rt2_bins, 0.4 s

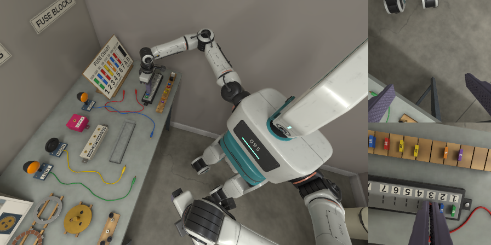R 299 -624 49, 0 0 -100, 70 71 0, 4. L 486 77 264, 0 0 -100, 0 100 0, 128. Base. Camera 557 29 881, -35 -37 -86, -85 51 13

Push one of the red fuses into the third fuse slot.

0 128 128 113 128 128 128 255 128 128 128 128 128 128 0 128 128 128
